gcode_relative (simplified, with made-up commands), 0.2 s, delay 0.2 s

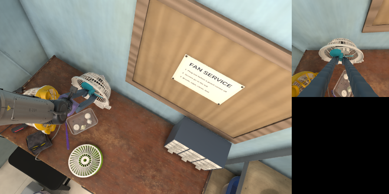R 894 53 881, 54 12 -83, -5 -98 -17, 19. Camera 586 -291 1886, 43 6 -90, 48 -86 16

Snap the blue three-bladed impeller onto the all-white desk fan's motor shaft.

G91 G1 X-0.5 Y-0.1 Z0.0 A0.0 B0.0 C0.0 S0.0
